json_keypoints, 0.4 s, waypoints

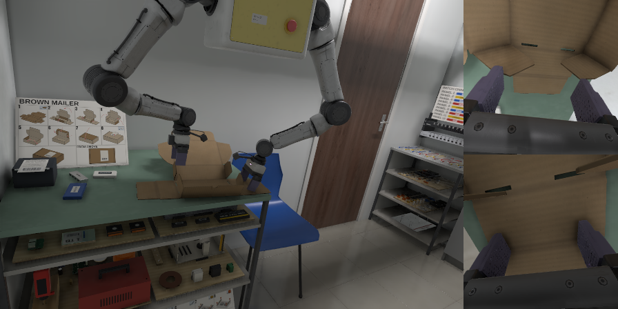R 103 -117 840, 2 31 -95, 100 -8 0, 94. L 157 186 940, -11 8 -99, -99 7 11, 94. Base. Camera -872 464 1332, 85 -42 -31, -40 -91 13
{"right": {"points": [100.6, -154.3, 953.7, 46.8, -112.7, 839.6, 160.2, -121.8, 839.6]}, "left": {"points": [170.1, 176.6, 1058.6, 100.7, 190.3, 946.1, 213.7, 182.0, 933.2]}, "base": [0.0, 0.0, 0.000]}

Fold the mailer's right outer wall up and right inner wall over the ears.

{"right": {"points": [100.9, -155.5, 942.8, 46.8, -113.6, 829.0, 160.4, -122.8, 828.7]}, "left": {"points": [165.2, 177.7, 1045.5, 95.0, 191.1, 933.5, 207.9, 182.9, 919.8]}, "base": [0.0, 0.1, 0.000]}
